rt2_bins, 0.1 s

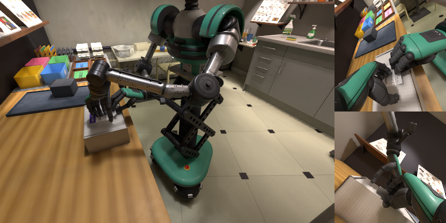R 493 71 918, 82 -4 -57, 57 0 82, 0, tips 16 44 122, 21 58 125, 4 56 125, -13 53 122, -27 54 109. L 537 95 918, -1 13 -99, -12 99 13, 57, tips 15 -10 124, 21 -83 125, 4 -83 125, -12 -84 121, -27 -86 109. Base. Camera 630 656 1291, -47 -68 -57, -82 57 0

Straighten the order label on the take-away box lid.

0 128 128 129 128 128 128 255 128 127 129 128 128 128 128 128 128 128 128 128 128 128 128 128 128 128 128 128 128 100 128 128 128 128 128 128 128 128 128 128 128 128 128 128 128 128 128 128
